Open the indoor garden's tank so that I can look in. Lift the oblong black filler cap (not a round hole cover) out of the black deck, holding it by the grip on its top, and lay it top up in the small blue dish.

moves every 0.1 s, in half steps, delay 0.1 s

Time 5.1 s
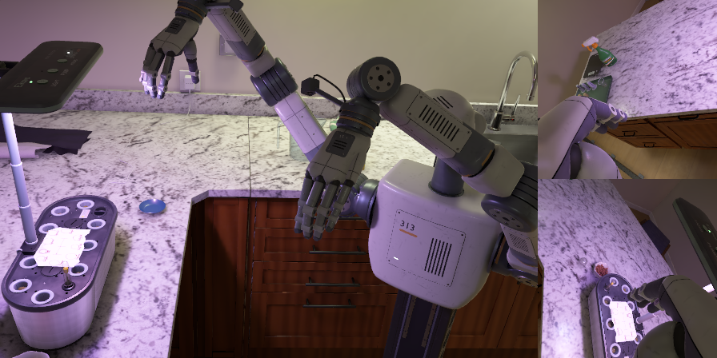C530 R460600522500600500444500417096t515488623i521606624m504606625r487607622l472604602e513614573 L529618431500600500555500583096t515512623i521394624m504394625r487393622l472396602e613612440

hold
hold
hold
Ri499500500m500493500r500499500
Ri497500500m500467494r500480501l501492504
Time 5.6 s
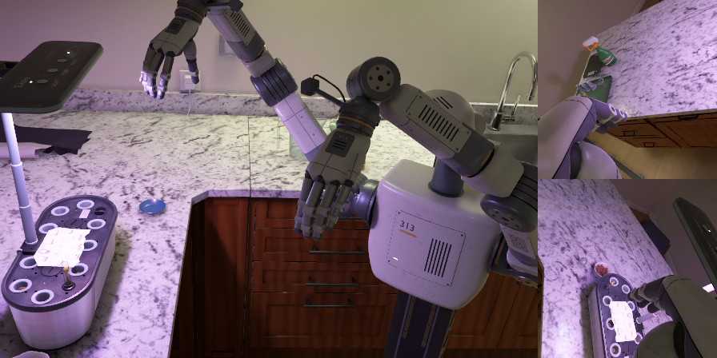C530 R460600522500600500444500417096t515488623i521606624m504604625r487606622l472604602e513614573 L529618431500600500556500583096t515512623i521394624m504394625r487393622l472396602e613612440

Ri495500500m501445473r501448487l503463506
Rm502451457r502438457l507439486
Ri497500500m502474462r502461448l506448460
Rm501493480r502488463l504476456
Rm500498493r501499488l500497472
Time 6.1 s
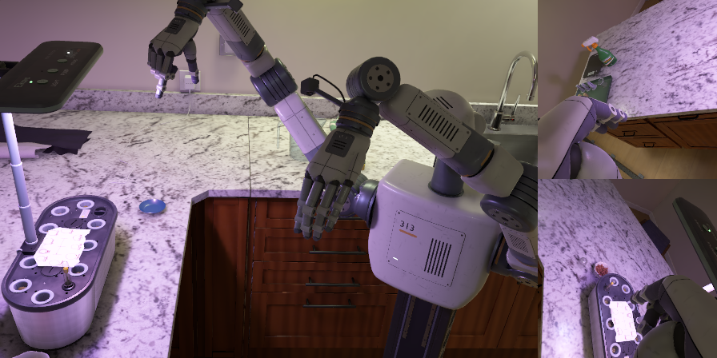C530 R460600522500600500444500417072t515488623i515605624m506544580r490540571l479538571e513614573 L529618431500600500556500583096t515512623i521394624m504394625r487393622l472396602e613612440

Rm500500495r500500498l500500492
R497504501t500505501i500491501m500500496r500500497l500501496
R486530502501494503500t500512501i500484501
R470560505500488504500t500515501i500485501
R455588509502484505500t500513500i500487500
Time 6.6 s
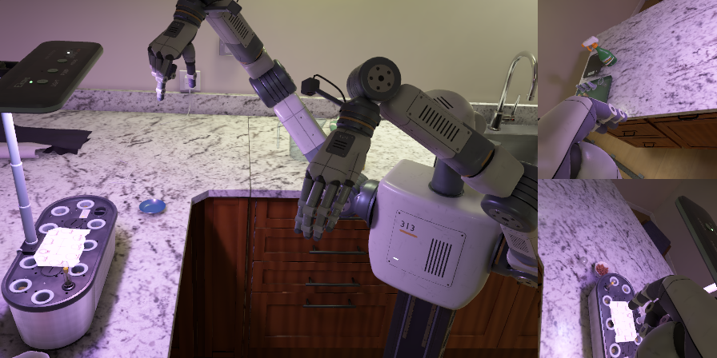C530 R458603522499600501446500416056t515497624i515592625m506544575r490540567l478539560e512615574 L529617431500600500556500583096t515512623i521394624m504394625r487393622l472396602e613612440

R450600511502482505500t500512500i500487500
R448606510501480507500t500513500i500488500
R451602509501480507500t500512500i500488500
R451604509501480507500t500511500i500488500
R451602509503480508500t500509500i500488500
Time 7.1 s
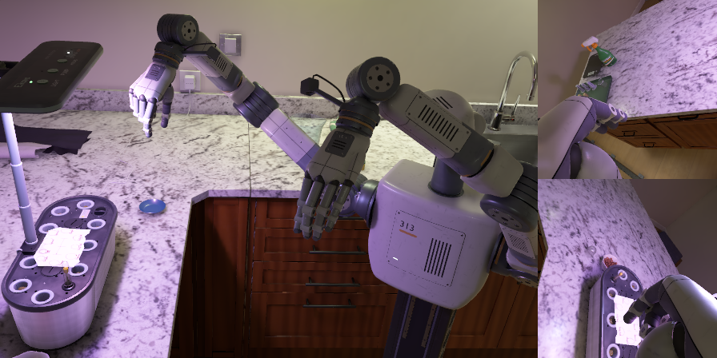C530 R445628525493600501461498408027t515516624i515573625m506544574r490540566l478539559e503634584 L529617431500600500556500583096t515512623i521394624m504394625r487393622l472396602e613612440

R448604510503480508500t500509500i501488500
R445600511501482507500t500510500i500495500
R443600511501482507500t500511500i500494500
R440596512503480508500t500503500i500498500
R436594512503480508500t501506498i502489497m500500499r500500499l500500499
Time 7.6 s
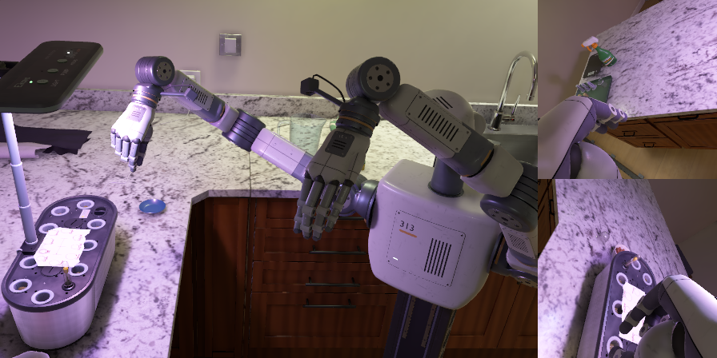C530 R432654528487599501477498403005t515531625i516559626m506544574r490540566l478539559e495654587 L528617431500600500556500583096t515512623i521394624m504394625r487393622l472396602e613612440

R430590514503480508500t500504500i500499500m501500500l501500500
R427584517501482507500t500507498i500495498m500500499
R424576518501482507500t501512496i502490496m500500497r500500497l500500498
R430558514502484505500t499500500i500501500m499500500r500501500l500499500
R441542510502488505500t500503500i500498500m500500499r500501499l500500499
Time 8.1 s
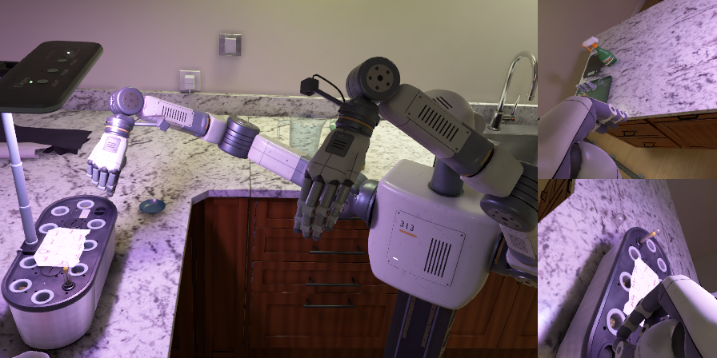C530 R414675532481598499494498400000t516539622i517551623m506544572r490540564l479539558e492658583 L528617431500600500556500583096t515512623i521394624m504394625r487393622l472396602e613612440

R466520505t500499501i499502501m500500497r500501498l500501498
R487508503501498503500t500496501i499505501m500500501r500500501l500500501
Rt499497501i499505501
Rl500500502
R500500500m500500501l500500501
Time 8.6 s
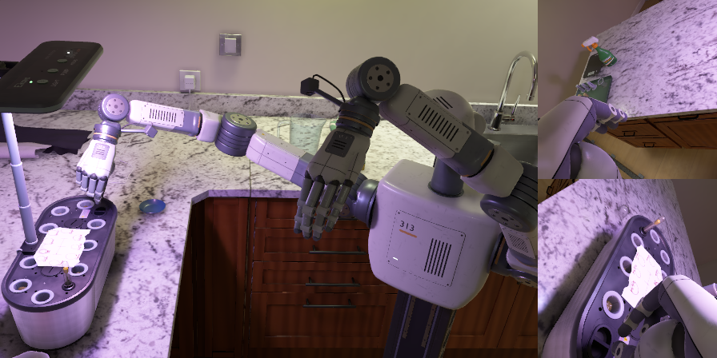C530 R408679533479598499498499400000t515536624i516556625m506544574r490540565l479539559e490653577 L529617431500600500556500583096t515512623i521394624m504394625r487393622l472396602e613612440

hold
hold
R500514500
R500530500
R500540500
R500536500
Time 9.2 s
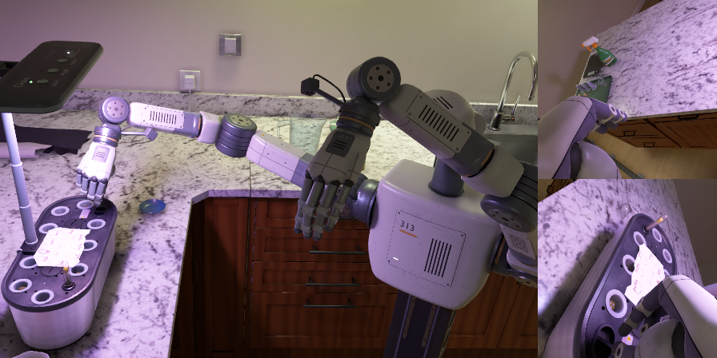C530 R408682533479598500498499400000t514536624i516557625m506544574r490540566l478539560e490654578 L529617431500600500556500583096t515512623i521394624m504394625r487393622l472396602e613612440

R500528500
R500516500
R500508500
hold
Rt501500500
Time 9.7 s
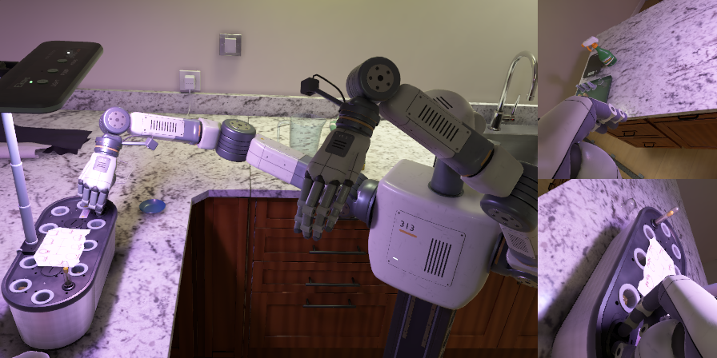C530 R407688533479598500498499400000t514536624i516557625m506544574r490540566l478539560e490658580 L529617431500600500556500583096t515512623i521394624m504394625r487393622l472396602e613612440

Ri500501501
R500502500
hold
hold
Rt501499501i500502500
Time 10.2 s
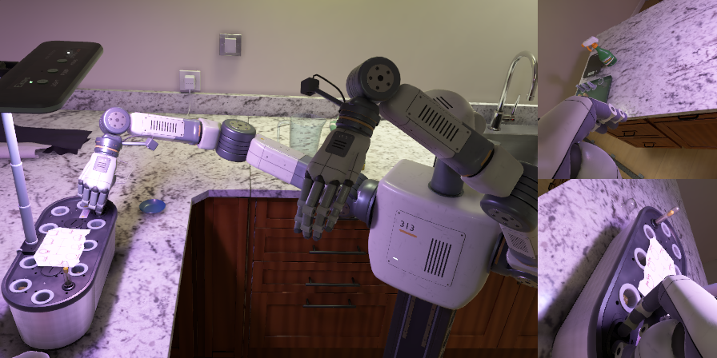C530 R407688533479598500498499400000t515537624i516557626m506544574r490540566l478539560e490659580 L529617431500600500556500583096t515512623i521394624m504394625r487393622l472396602e613612440

Rt501501501i500499500
Rt500504500i500495500
Rt500500499
Rt500502499
Rt501506498i501496498m500500498r500500499l501500498
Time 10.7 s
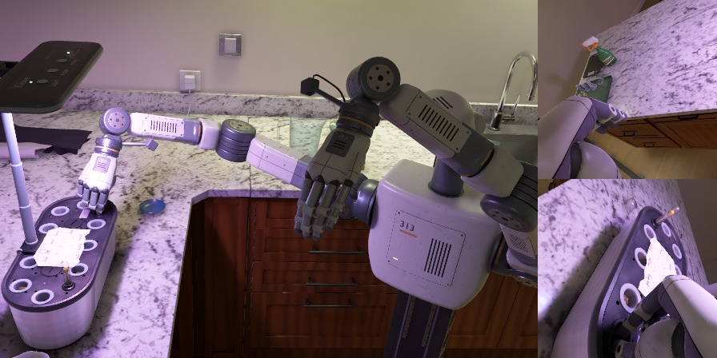C530 R407688533479598500498499400000t515538625i516555626m506544574r490540566l478539560e490659580 L529617431500600500556500583096t515512623i521394624m504394625r487393622l472396602e613612440

R500498500m500500497r500500497
R500496500t501507499m500500497l501500497
R500492500m500500497r500500497
R500486500t500505499i500495499m500500497l500501498
R500478500t500504499r499501498
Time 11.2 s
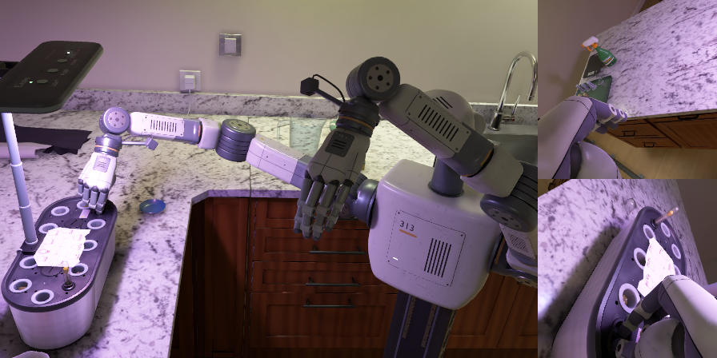C530 R407687533479598500498499400000t515539624i516555626m506544570r490540562l479539556e490658579 L528617431500600500556500583096t515512623i521394624m504394625r487393622l472396602e613612440

R500472500
R500468500
R500468500
R500478500
hold
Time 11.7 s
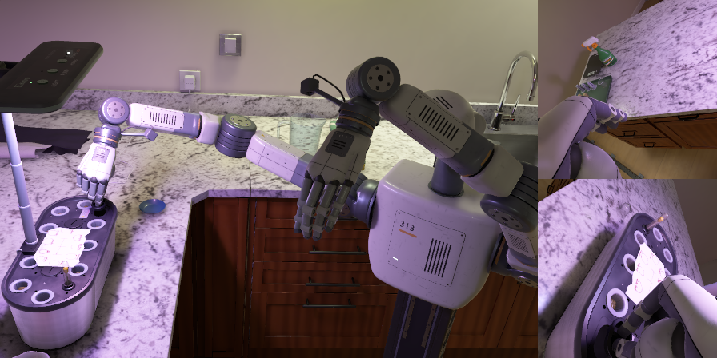C530 R407680533479598500498499400000t515539625i516555626m506544568r490541561l479540555e490654577 L529617431500600500556500583096t515512623i521394624m504394625r487393622l472396602e613612440

R500498500
hold
hold
R511500528500504500500
R523500556500510500500
R534500575498514499500
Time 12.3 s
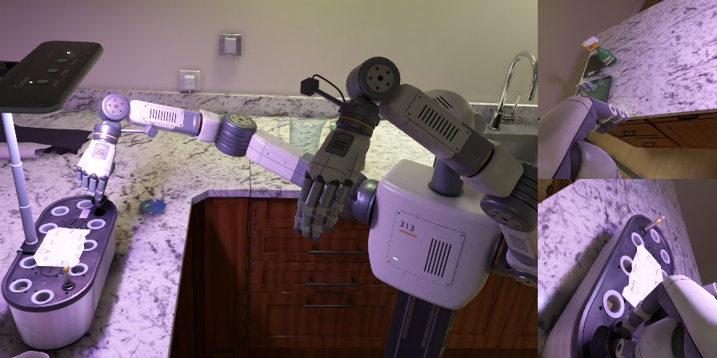C530 R408679534479598500497499400000t515539625i516555626m506544568r490541561l479540555e490654578 L528618431500600500556500583096t515512623i521394624m504394625r487393622l472396602e613612440

R535500582500516500500e495636515
R537506590500518500500e489640490 Le499502502
R542512599501520498500e497618480
R544526603503522499500e505594487
R542538599503522499500e512578495
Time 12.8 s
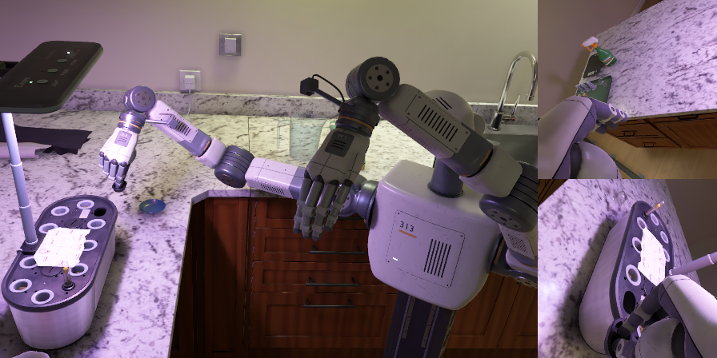C530 R418680558479598502482498402000t515539625i516555626m506544568r490541561l479540555e490688581 L528618431500600500555500583096t515512623i521394624m504394625r487393622l472396602e613612440

R537558590503522499500e525574513
R533572582502520496500e535572520
R528586568502516496500e544570529
R525592557501510498500e552564535
R520584544503506499500e554552539
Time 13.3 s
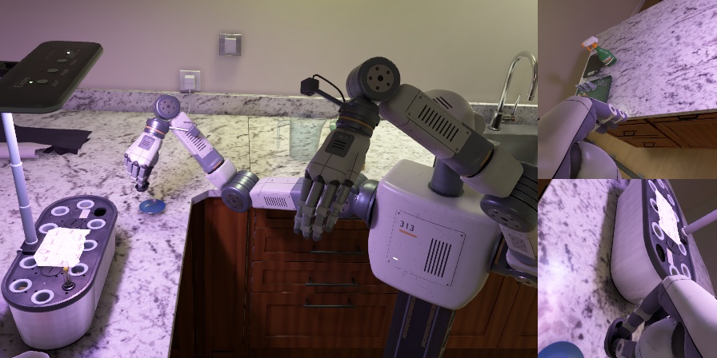C530 R427697578480598505466498406000t515539625i516555626m506544568r490541561l479540555e499706586 L528618431500600500556500583096t515512623i521394624m504394625r487393622l472396602e613612440

R514568534e545536534
R508544520e529520522
R504522509e515510510
hold
hold
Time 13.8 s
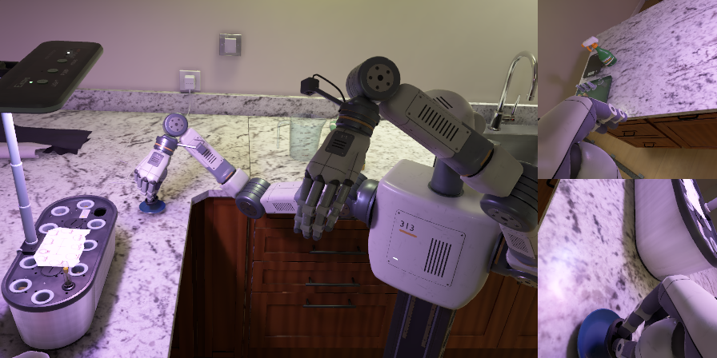C530 R430709584481598506464499407000t515539625i516555626m506544568r490541561l479540555e506711591 L528617431500600500556500583096t515512623i521394624m504394625r487393622l472396602e613612440

hold
R500508500
R500518500e513508509
R503524499e518508513
R503520499e518508513
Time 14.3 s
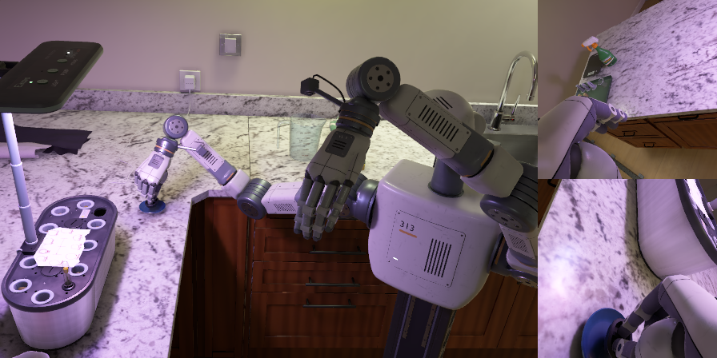C530 R430712584481598507464499407000t515539625i516555626m506544568r490541561l479540555e508712592 L528618431500600500556500583096t515512623i521394624m504394625r487393622l472396602e613612440

R503512499e510504507
R500506500
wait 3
Rt501502499i501497499
Rt500499500i500499500
Rt500498500i500502500
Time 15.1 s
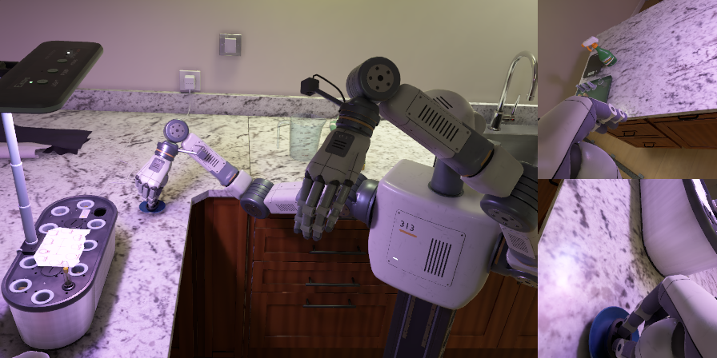C530 R430714584481598506464499407000t515539625i516555626m506544568r490541561l479540555e509713593 L529617431500600500556500583096t515512623i521394624m504394625r487393622l472396602e613612440

Rt500496500i499504500
Rt500496500i499505500
hold
Rt500496500i500505500
Ri499505500
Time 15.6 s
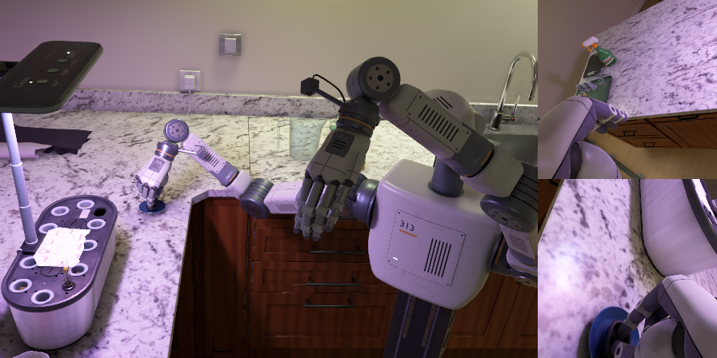C530 R430714584481598506464499407000t515536624i516557626m506544569r490541561l479540555e509713593 L529617431500600500556500583096t515512623i521394624m504394625r487393622l472396602e613612440

R500496500t499495501i499506501
R500492500e501492507
R500486500t499494501i499507501e503486513
R502478501t498493501i499507501e502482514
R500480500e500486509
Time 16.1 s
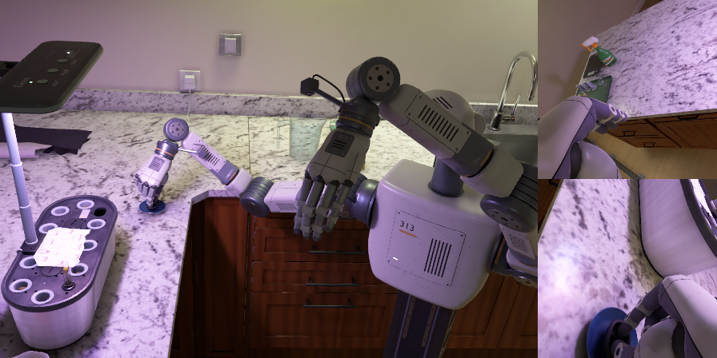C530 R430712584481598506464499407000t516536624i516558625m506544569r490541561l479540555e509711594 L528618431500600500556500583096t515512623i521394624m504394625r487393622l472396602e613612440

R500488500t498494501i499506501m500500506r500499505l500499504
Rt499501500i500499500m500500504r500499504l500499503
Rt500501500m500500501r500500501l500500501
Rm500500497r500501498l501501498
R500502500t500501500i500499500r500500497
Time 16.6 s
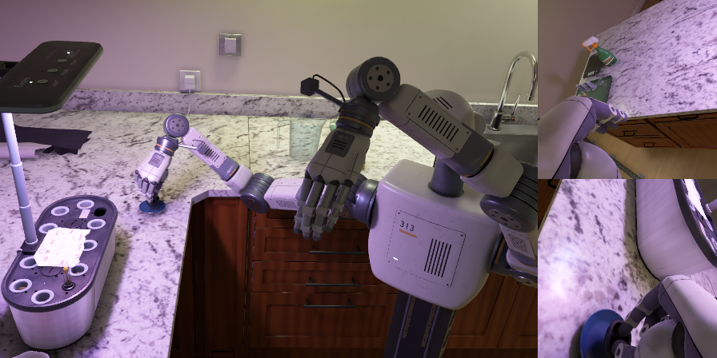C530 R430710584481598506464499407000t515537623i516557625m506544572r490540564l478540558e509709596 L528617431500600500556500583096t515512623i521394624m504394625r487393622l472396602e613612440

R500510500t500501500i500499500m500500498r500500498l500500498
R500518500t500501501i500499501m500500504r500499504l500499503
R500522500t500501501i500498501r500500504
R500518500t499502501i500497501
R500512500t500504500i501495500
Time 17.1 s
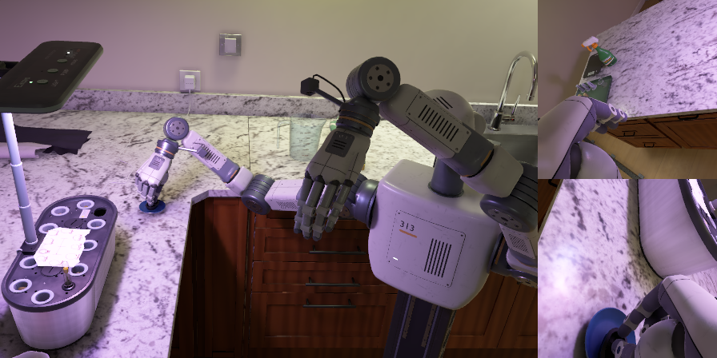C530 R430712584481598506464499407000t515538624i516556626m506543573r490540565l479539559e510711595 L529617431500600500556500583096t515512623i521394624m504394625r487393622l472396602e613612440

R500512500500500500500t500504500
Rt501503499i501494498
Rt502504499i501494498m500500497r500500498l500500498
Rr500500497
Rt501504499r500500498l501500498
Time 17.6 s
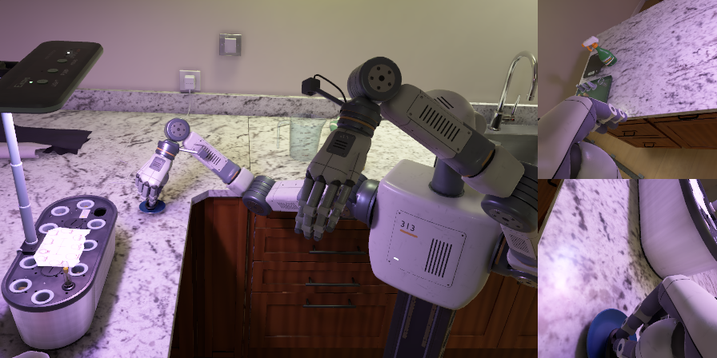C530 R430713583480598506464498407000t514540624i517551625m506544572r490540565l478539559e511712595 L529617431500600500556500583096t515512623i521394624m504394625r487393622l472396602e613612440

Rt501500500i500501500m500500501r500500501l501500500
R497506501t501496500i499505500m500500503r500500502l500500502
Rt501495500i499507500r500500502l500500502
Rt501494500i499507500
Rt501494501i499507501
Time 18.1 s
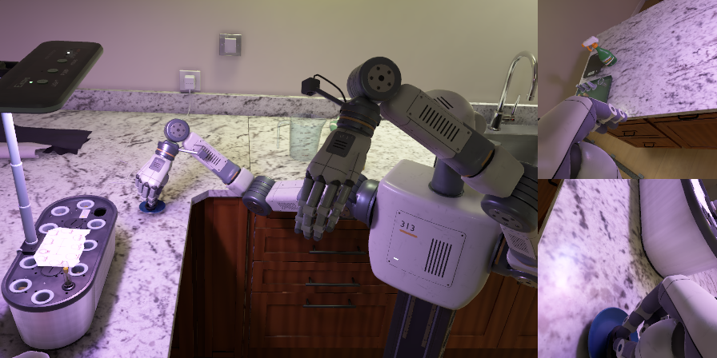C530 R430713583480598506464499407000t515540624i516553625m506544574r490540565l478539559e511711595 L529617431500600500556500583096t515512623i521394624m504394625r487393622l472396602e613612440

R500502500t501494501i499507501
R500494500i499503501
R500486500
R500478500t500503499i500498499
R500480500t500506499i501495498m500500497r500500498l500500498
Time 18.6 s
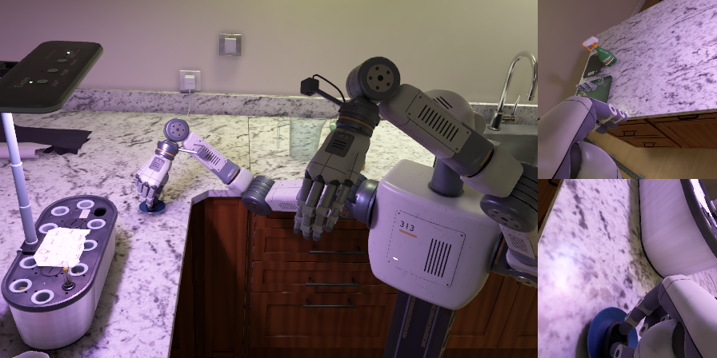C530 R430712584480598506464499407003t516534624i515560626m506544574r490540566l479539559e510710595 L529617431500600500556500583096t515512623i521394624m504394625r487393622l472396602e613612440

R500488500t499499500i500499500m500499500r500500501l501500500
Rt500501500i500498500m500500499r500500499l500500499
Rm500500498r500500498l500500498
Ri500497499m500500497r500500497
R500496500t500492501i499509501m500500502r500500502l500500502
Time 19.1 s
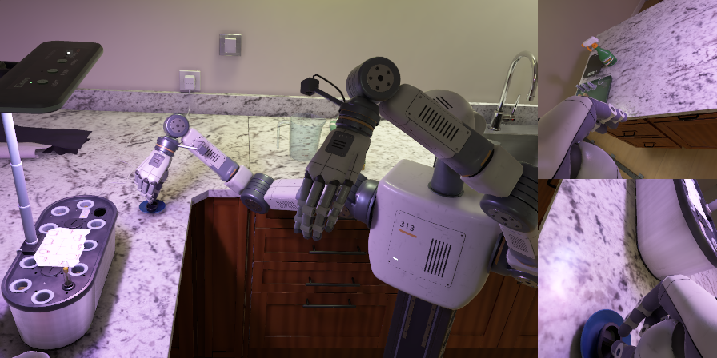C530 R430710584480598506464499407000t515537624i516556625m506544572r490540564l478539558e509710595 L529617431500600500556500583096t515512623i521394624m504394625r487393622l472396602e613612440

R504472502501500503500t500480501i499522501m500500502r500500502l500500502e504482515
R509444500500500504500t500478501i499523501m500500502r500500502e503468521
R524424501499500511500i500515500m500500501r500500501l501500501e514470530
R540416500498500517500e526478533
R556422504498500521500e539492538
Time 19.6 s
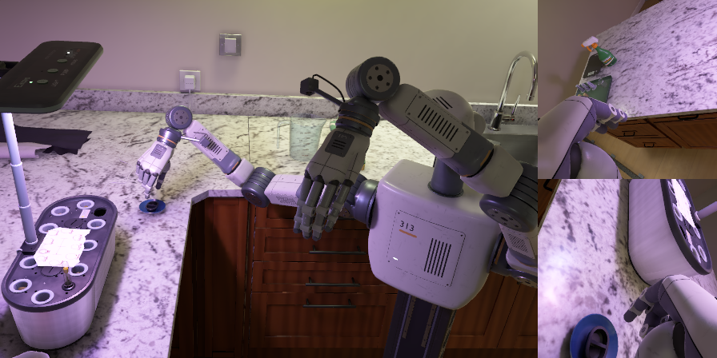C530 R432701584477597506464497407030t515516625i515578626m506543574r490540566l478539559e510705599 L528617431500600500556500583096t515512623i521394624m504394625r487393622l472396602e613612440

R563432503498500521500e541500534
R559448503500500518500e533506523
R548460502500500513500e525502517
R529478501e515500510
hold
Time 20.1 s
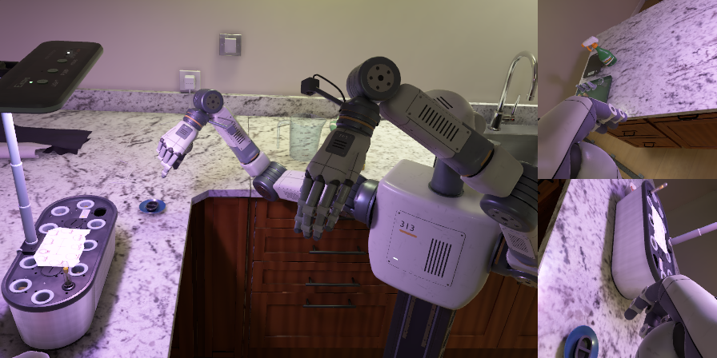C530 R445685584461592506465491407033t515514625i515580626m506544574r490540566l479539560e519705606 L529617431500600500556500583096t515512623i521394624m504394625r487393622l472396602e613612440

hold
hold
hold
hold
hold
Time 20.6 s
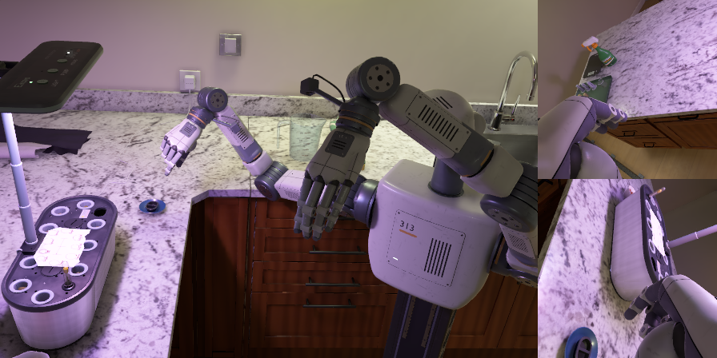C530 R446684584460592506465491407033t515514625i515580626m506544574r490540566l479539560e520704607 L529617431500600500556500583096t515512623i521394624m504394625r487393622l472396602e613612440

hold
hold
hold
hold
hold
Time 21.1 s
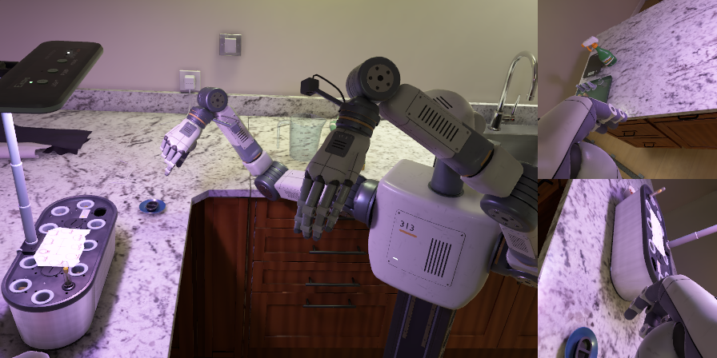C530 R446684584460592506465491407033t515514625i515580626m506544574r490540566l479539560e520704607 L529617431500600500556500583096t515512623i521394624m504394625r487393622l472396602e613612440

hold
hold
hold
hold
hold
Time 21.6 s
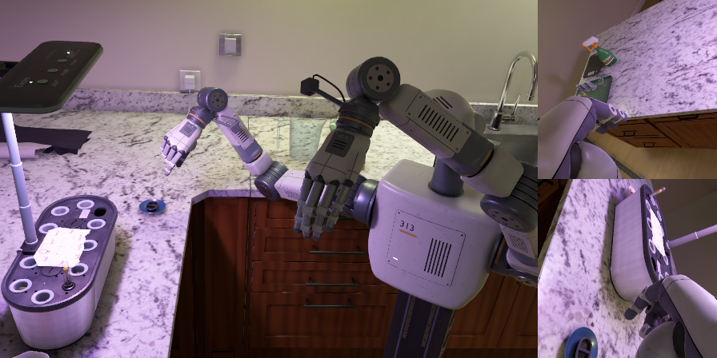C530 R446684584460592506465491407033t515514625i515580626m506544574r490540566l479539560e520704607 L529617431500600500556500583096t515512623i521394624m504394625r487393622l472396602e613612440

done
